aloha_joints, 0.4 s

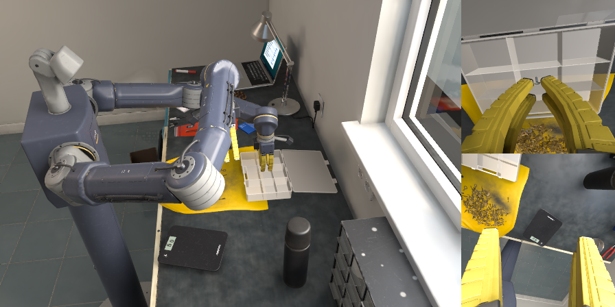R joints 116 43 -91 113 -107 122 -151, 485 -208 1253, 0 0 -100, 0 -100 0, 110. L joints 75 10 -80 66 -142 111 8, 695 20 927, 0 0 -100, -18 -98 0, 11. Camera 286 -1154 2006, 17 76 -63, 96 -26 -6
[1.316, 0.169, -1.393, 1.144, -2.483, 1.934, 0.143, 0.10, 2.031, 0.757, -1.581, 1.971, -1.873, 2.128, -2.629, 1.00]

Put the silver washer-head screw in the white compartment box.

[1.261, 0.157, -1.400, 1.104, -2.494, 1.868, 0.151, 0.08, 2.031, 0.757, -1.581, 1.971, -1.873, 2.128, -2.629, 1.00]
